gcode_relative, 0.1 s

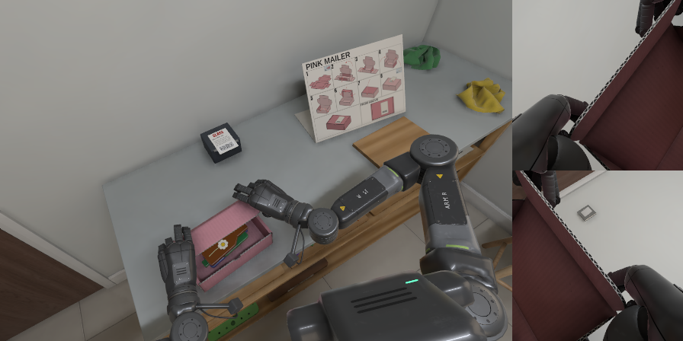R 543 -105 923, 78 9 -62, 52 44 73, 45, tips 16 17 124, 23 77 125, 6 76 125, -10 40 66, -22 39 59. L 544 96 923, 78 -10 -62, -52 44 -73, 48, tips 15 -13 124, 24 -77 125, 6 -76 125, -10 -40 66, -21 -39 60. Base. Camera 176 82 1561, 53 -33 -78, -61 -79 -8

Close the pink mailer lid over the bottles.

T1 G91 G1 X-6.3 Y0.6 Z-5.7 A0.3 B-3.6 C0.8 S43.5
T1 M100 (thumb) -2.2 -1.4 0.0
T1 M100 (index) 0.0 -2.0 0.0
T1 M100 (middle) 0.0 -1.2 -0.1
T2 G91 G1 X-7.4 Y-0.1 Z-6.2 A-0.4 B-3.4 C-0.9 S45.1
T2 M100 (thumb) -1.5 -1.0 0.0
